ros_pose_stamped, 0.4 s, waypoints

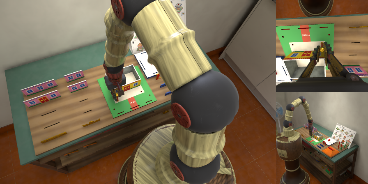R 464 -132 92, 0 0 -100, 42 91 0, 14. Base. Camera 120 173 984, 27 -39 -88, -76 -65 6
pose: {position: {x: 0.4641, y: -0.1322, z: 0.0921}, orientation: {x: 0.215, y: 0.977, z: -0.001, w: 0.000}}
gripper: {position: 0.0135}
base: {forward: 0.0000, left: 0.0000, turn_left: 0.000}

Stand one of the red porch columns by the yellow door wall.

pose: {position: {x: 0.4636, y: -0.1322, z: 0.0892}, orientation: {x: 0.215, y: 0.977, z: 0.000, w: 0.000}}
gripper: {position: 0.0316}
base: {forward: 0.0002, left: 0.0001, turn_left: 0.000}
